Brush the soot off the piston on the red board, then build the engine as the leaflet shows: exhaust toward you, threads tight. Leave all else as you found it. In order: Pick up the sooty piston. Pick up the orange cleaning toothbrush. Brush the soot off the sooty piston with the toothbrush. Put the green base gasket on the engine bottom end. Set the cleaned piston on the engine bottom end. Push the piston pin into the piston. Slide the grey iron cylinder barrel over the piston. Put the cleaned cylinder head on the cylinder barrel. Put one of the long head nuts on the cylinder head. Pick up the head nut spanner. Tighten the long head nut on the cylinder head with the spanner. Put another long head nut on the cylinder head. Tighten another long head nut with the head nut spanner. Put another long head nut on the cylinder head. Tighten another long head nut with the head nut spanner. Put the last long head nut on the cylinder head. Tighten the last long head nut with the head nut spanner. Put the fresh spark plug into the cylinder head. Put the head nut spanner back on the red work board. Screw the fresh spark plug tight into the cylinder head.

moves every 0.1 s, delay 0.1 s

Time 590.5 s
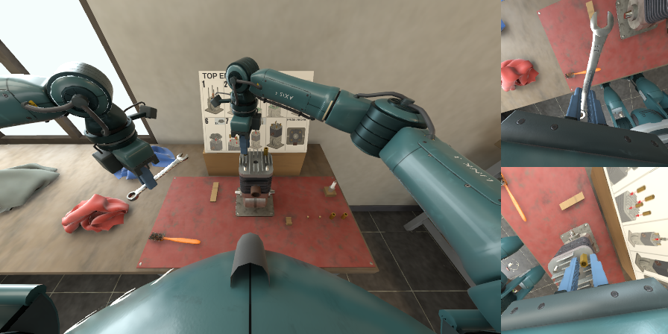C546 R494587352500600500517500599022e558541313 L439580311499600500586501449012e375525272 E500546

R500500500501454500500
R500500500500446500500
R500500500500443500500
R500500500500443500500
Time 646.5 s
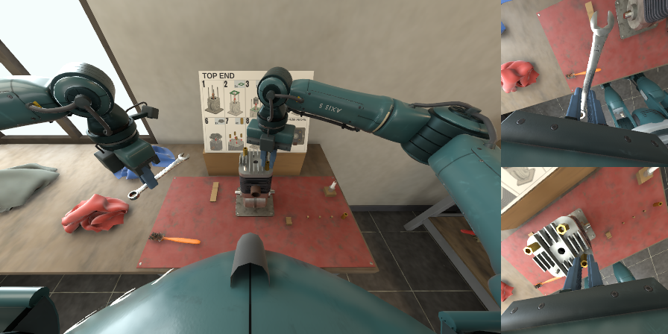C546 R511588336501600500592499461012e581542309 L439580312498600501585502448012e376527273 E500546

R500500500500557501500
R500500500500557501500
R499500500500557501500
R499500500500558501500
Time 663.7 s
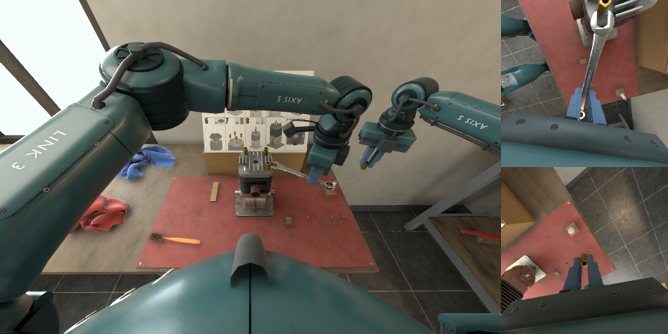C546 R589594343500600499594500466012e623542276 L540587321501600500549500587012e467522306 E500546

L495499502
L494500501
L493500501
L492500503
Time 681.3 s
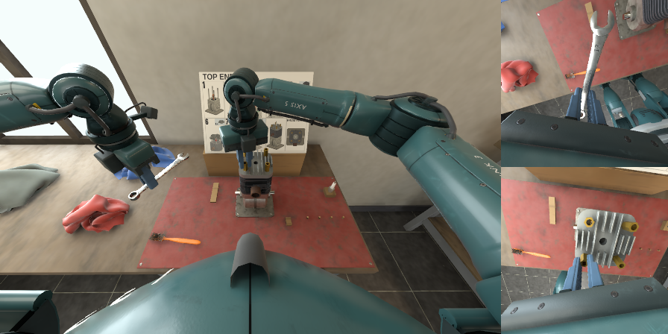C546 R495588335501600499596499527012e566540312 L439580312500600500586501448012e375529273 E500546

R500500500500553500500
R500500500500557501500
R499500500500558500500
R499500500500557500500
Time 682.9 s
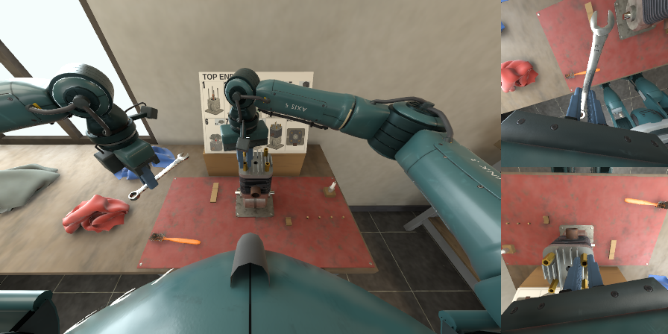C546 R495588336500600500401500486012e566542312 L439580312500600500586501448012e375529273 E500546

R499500500500557501500
R499500500500557501500
R499500500500558501500
R499500500500558501500
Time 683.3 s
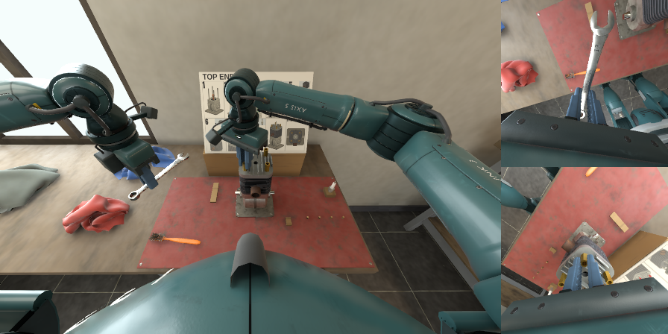C546 R495588336500600500423500564012e566543312 L439580312500600500586501448012e375529273 E500546

R500500500500556501500
R500500500500550501500
R500501500500541500500
R499500500500525500500
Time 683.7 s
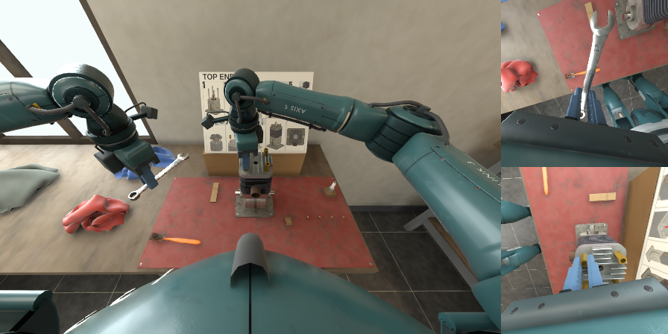C546 R495588336501600500488500599012e566544312 L439580312500600500586501448012e375529273 E500546

hold
hold
hold
R500500500500500500510
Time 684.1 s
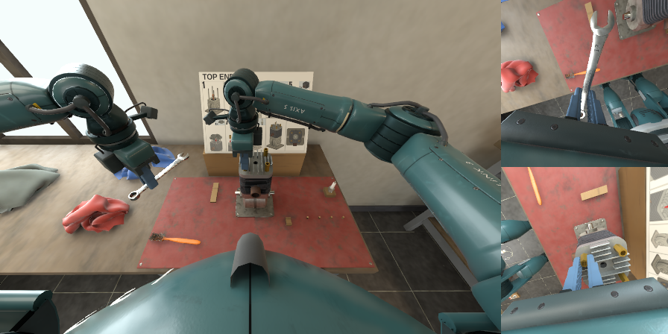C546 R495588336501600500503500600012e565544312 L439580312499600500586501448012e375529273 E500546

hold
hold
hold
R500500500500491500500
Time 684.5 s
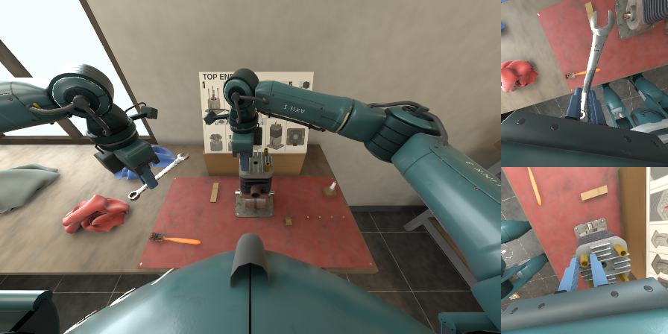C546 R495588335501600500503500600022e565544312 L439580312500600500586501448012e375529273 E500546

R499500500500476500500
R499500500500460500500
R500500500500449500500
R500500500501444500500
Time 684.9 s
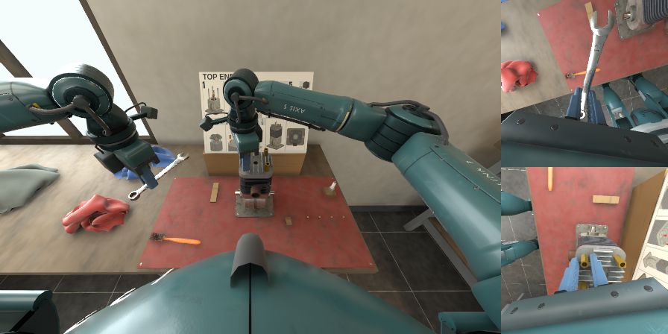C546 R495588335501600500463500593022e565543312 L439580312500600500586501448012e375529273 E500546

R500500500501442500500
R500500500500442500500
R500500500500442500500
R500500500500442500500
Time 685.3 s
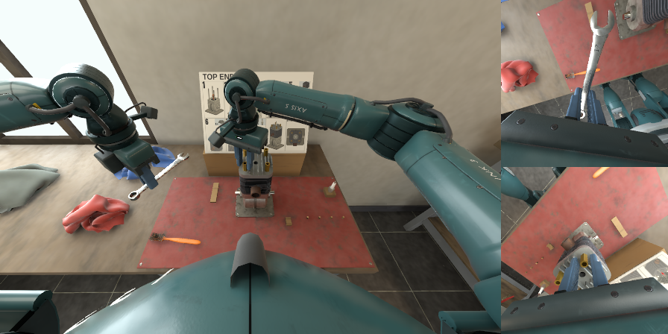C546 R495588336500600501406500535022e566542312 L439580312500600500586501448012e375529273 E500546

R500500500500442500500
R500500500500442500500
R500500500501442500500
R500500500501442500500
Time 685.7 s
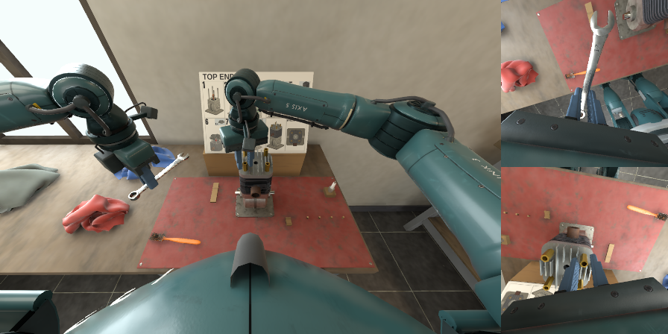C546 R495588335499600500412499453022e566542312 L439580312500600500586501448012e375529273 E500546

R500500500500442500500
R500500500500442500500
R500500500500442500500
R500500500501442500500
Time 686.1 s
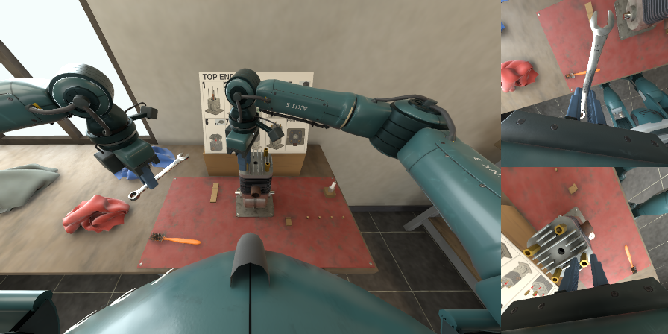C546 R495588335499600499477499403022e566541312 L439580312500600500586501448012e375529273 E500546

R500500500501442500500
R500500500500442499500
R500500500500442499500
R500500499500442500500
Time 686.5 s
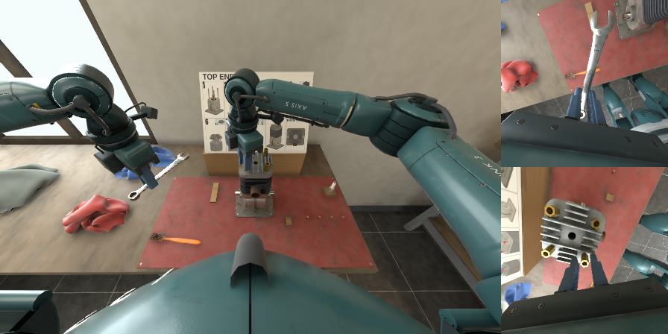C546 R495588336500600499557499418022e566540312 L439580312500600500586501448012e375529273 E500546

R500500499500442500500
R500500500500442500500
R500500500500442500500
R500500500500446500500
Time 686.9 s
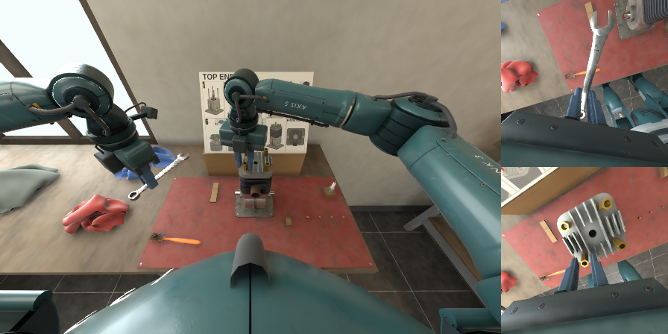C546 R495588335500600499599500488022e566540312 L439580312500600500586501448012e375529273 E500546

R500500500500452500500
R500500500501466500500
R500500500501484499500
R501500500500496499478
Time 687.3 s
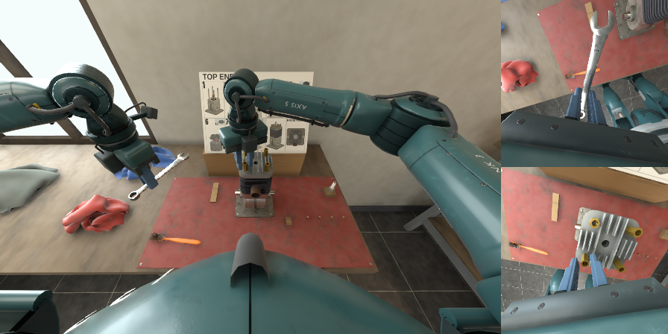C546 R495588335500600500589500546022e566540312 L439580312500600500586501448012e375529273 E500546

R500500500
hold
hold
R499500500500509501500
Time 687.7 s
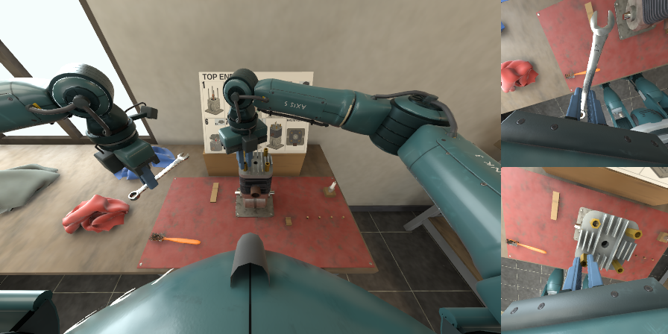C546 R495588335501600500588499547012e566539312 L439580312499600500586501448012e375529273 E500546

R499500500500524501500
R499500500500539500500
R499500500500550500500
R499500500500556501500
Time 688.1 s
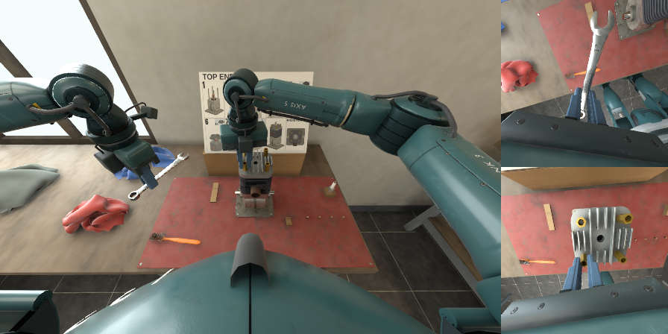C546 R495588335501600499600499508012e566539312 L439580312499600500586501448012e375529273 E500546

R499500500500557501500
R499500500500557501500
R499500500500558501500
R500500500500558501500
